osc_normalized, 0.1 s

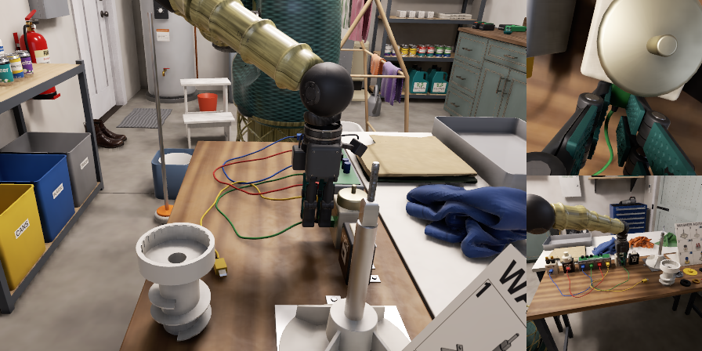R 930 -102 856, 1 0 -100, 100 -9 1, 18. Base. Camera 1577 -280 1242, -90 11 -42, 11 99 2

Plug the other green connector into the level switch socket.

[0.000, -0.002, 0.000, -0.004, 0.002, -0.001, 0.36, 0.000, 0.000, 0.000]
